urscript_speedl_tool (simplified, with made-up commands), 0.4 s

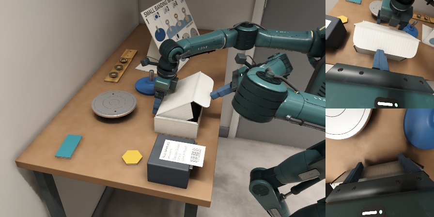R -5 573 823, -17 98 5, 24 -1 97, 100. L 174 488 743, -78 60 18, 23 1 97, 0. Base. Camera 609, 1 59 81, 100 -1 0

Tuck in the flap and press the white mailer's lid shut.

right: speedl(in_tool([0.000, 0.000, 0.000, 0.00, 0.00, 0.00]), a=5)
right: rq_move(23)
left: speedl(in_tool([0.030, 0.000, 0.059, -0.01, -0.12, 0.01]), a=5)
left: rq_move(255)
set_base([0.000, 0.000, 0.000])
